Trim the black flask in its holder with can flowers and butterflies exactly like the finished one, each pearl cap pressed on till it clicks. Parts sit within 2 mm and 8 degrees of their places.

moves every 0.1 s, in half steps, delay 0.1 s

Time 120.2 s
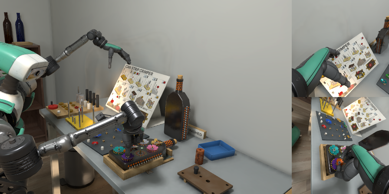C518 R490624458500600500499500600013t517526607i518565608m507544571r490541563l479540557e422595397 L469570609528593476408519467096t515512623i521394624m504394625r487393622l472396602e364578623

hold
R501502502
R502506504500498500500
R502506504
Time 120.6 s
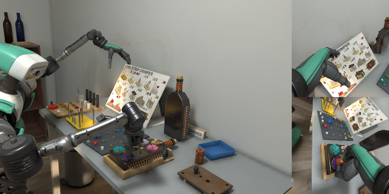C518 R490625458500600500498500600013t517526607i518565608m507544571r490541563l479540557e422595397 L469570609528593476408519467096t515512623i521394624m504394625r487393622l472396602e364578623

R501506502
R500506500
R498506501
R500506500
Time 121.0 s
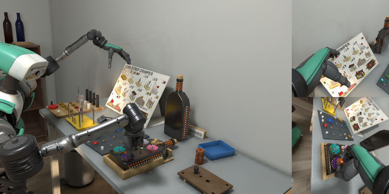C518 R491626458500600500497500600013t517526606i518565608m507544571r490541563l479540557e423595398 L469570609528593476408519467096t515512623i521394624m504394625r487393622l472396602e364578623

hold
hold
hold
R500504500
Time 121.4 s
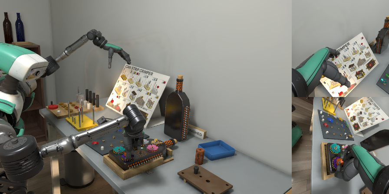C518 R491627458500600500497500600013t517526607i518565608m507544571r490541563l479540557e422596398 L469570609528593476408519467096t515512623i521394624m504394625r487393622l472396602e364578623

R500508500
Ri500499500
Rt500499500i500501500
Rt500498500i500502500
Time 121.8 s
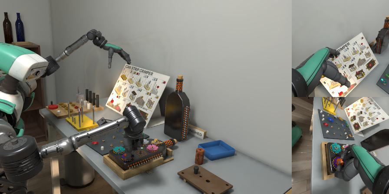C518 R491628458499600500497500600013t517526607i518565608m507544571r490541563l479540557e422596397 L469570609528593476408519467096t515512623i521394624m504394625r487393622l472396602e364578623

Rt500497500i500502500
R498500501t499496500i499505500m500500501r500500501l500500501
Rt499498500i499505500m500500502r500500502
Rm500500503l500500501
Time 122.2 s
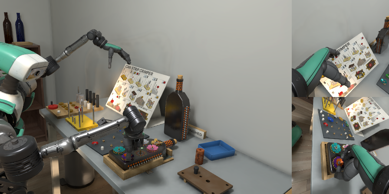C518 R491628458499600500497500600018t517523607i517568608m507544571r490541563l478540557e422596397 L469570609528593476408519467096t515512623i521394624m504394625r487393622l472396602e364578623

Rr500500502l500500501
hold
Rr500499501l500499501
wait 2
R500492500l501500501
R499484503t500497500i500503500
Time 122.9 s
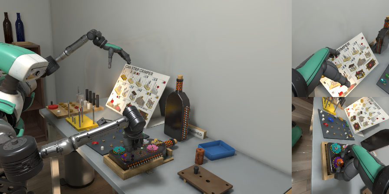C518 R491628458500600500497500600020t516522607i517571608m507544574r490540566l478539559e422596397 L469570609528593476408519467096t515512623i521394624m504394625r487393622l472396602e364578623

R494480514500504500500t499493501i499507500
R489482531500508500500
R482488557500512500500t500496500
R476492578499512498500e505488506
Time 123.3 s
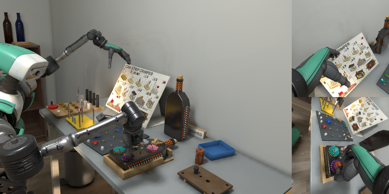C518 R490625461499600500500500600029t516517607i516577608m507544574r490540566l479539560e423595398 L469570609528593476408519467096t515512623i521394624m504394625r487393622l472396602e364578623

R471494592500512500500
R469494595502512499500
R468498598502510499500
R468500598502510499500e524486528
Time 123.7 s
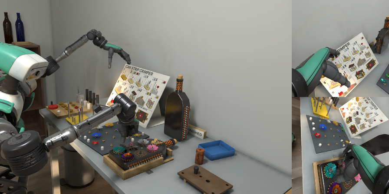C518 R484624479500600500509500600031t516515607i516578608m507544574r490540566l479539560e425593400 L469570609528593476408519467096t515512623i521394624m504394625r487393622l472396602e364578623

R468502598502508499500e528482535
R468502598502508499500e530486541
R468502598500510500500e530484545
R468504598500510500500e530484548
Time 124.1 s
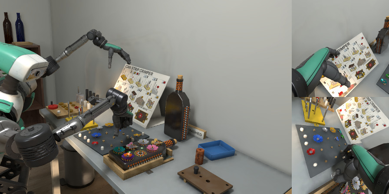C518 R477624500500600500515500599031t516515607i516578608m507544574r490540566l479539560e431590407 L469570609528593476408519467096t515512623i521394624m504394625r487393622l472396602e364578623

R468506598502508499500e530478557
R468510598502508499500
R470508597502510499500
R467514596500510500500
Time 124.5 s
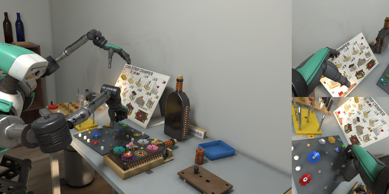C518 R471626521500600500521500598031t516515607i516578608m507544574r490540566l479539560e437586420 L469570609528593476408519467096t515512623i521394624m504394625r487393622l472396602e364578623

R467518596502510499500e521480575
R470522593502512499500
R476528578502514499500
R481532562502512499500
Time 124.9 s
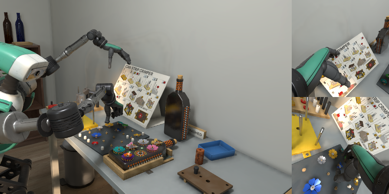C518 R464630542500600499529501596031t516515607i516578608m507544574r490540566l479539560e442583435 L469570609527593476408519467096t515512623i521394624m504394625r487393622l472396602e364578623

R489530535
R496524514
R498514501500502500500
R499506498
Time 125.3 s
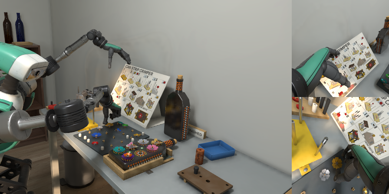C518 R462636551500600500534500594031t516515607i516578608m507544574r490540566l479539560e444584443 L469570609528593476408519467096t515512623i521394624m504394625r487393622l472396602e364578623

hold
hold
hold
R500506500
R500510500
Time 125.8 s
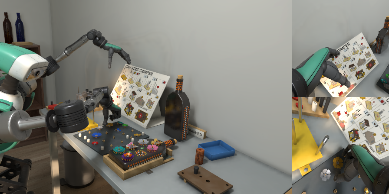C518 R462637551500600500535500594031t516515607i516578608m507544574r490540566l479539560e444584443 L469570609528593476408519467096t515512623i521394624m504394625r487393622l472396602e364578623

R500512500
R500512500e500500500
R500510500e500500500
Re500500500
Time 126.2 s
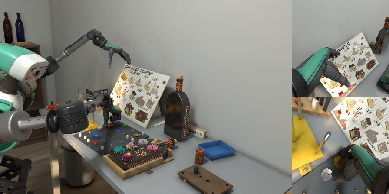C518 R462640551500600500535500594031t516515607i516578608m507544574r490540566l479539560e444584443 L469570609528593476408519467096t515512623i521394624m504394625r487393622l472396602e364578623

R500502500
Rt500503500i500498500
Rt500505500i500496500
hold
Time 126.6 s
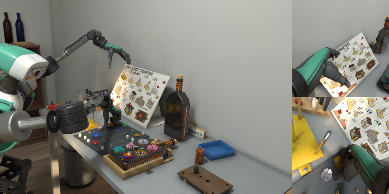C518 R462640551500600500535500594029t516517607i516577608m507544574r490540566l479539560e444585444 L469570609528593476408519467096t515512623i521394624m504394625r487393622l472396602e364578623

Rt501504500i501495500
Rt501503500i501495500
Ri501495500
Rt499498499i500499499
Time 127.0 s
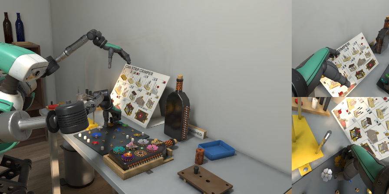C518 R462640551500600500535500594022t517521607i517571608m507544574r490540566l479539560e444585444 L469570609528593476408519467096t515512623i521394624m504394625r487393622l472396602e364578623

Rt499499499m500500499r500501499l500500498
Ri500499499m500500498r500501498
Rt500501500m500500497r500500497l500500498
Rr500500498l500500498
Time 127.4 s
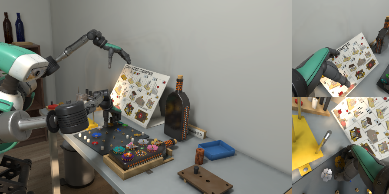C518 R462640551500600500535500594022t516520606i517571607m507544572r490541565l479539558e444585444 L469570609528593476408519467096t515512623i521394624m504394625r487393622l472396602e364578623

hold
Ri500498500
R499498498t500501499
R499492498r500500499
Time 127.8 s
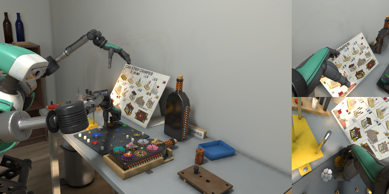C518 R462640551500600500535500594021t516521607i517570607m507544571r490540563l479539557e444585444 L469570609528593476408519467096t515512623i521394624m504394625r487393622l472396602e364578623

R500484500
R501470497500498500500
R503460492500496500500
R515454467502490499500
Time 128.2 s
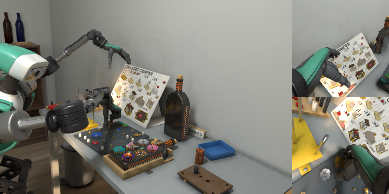C518 R462636550500600500534500594021t517521606i517571608m507544571r490540562l479539556e444584443 L469570609528593476408519467096t515512623i521394624m504394625r487393622l472396602e364578623

R527454443500484500500e492500450
R537460424500482500500e489504440
R541468415500484500500e487514437
R543476410500486500500e484518436
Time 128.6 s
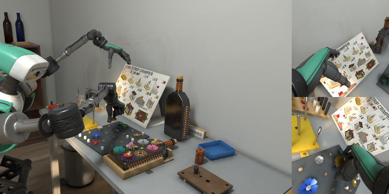C518 R468627538500600500524500597021t517521606i517571608m507544571r490540562l479539556e442584434 L469570609527593476408519467096t515512623i521394624m504394625r487393622l472396602e364579623

R544484407498488501500e484518443
R545488409498488501500e482516448
R545488409498488501500e483516455
R545492409498488501500e483516459
